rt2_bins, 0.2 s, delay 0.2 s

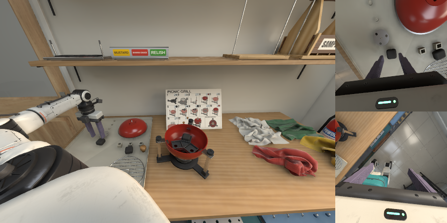R 336 -161 1258, 0 0 -100, 0 -100 0, 128. L 136 741 920, 0 0 -100, 65 -76 0, 55. Base. Head 50 30. Camera 128 69 1388, 56 66 -50, 77 -64 0

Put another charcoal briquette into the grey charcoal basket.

0 128 128 128 128 128 128 0 128 127 115 128 128 126 145 128 128 128 128 128
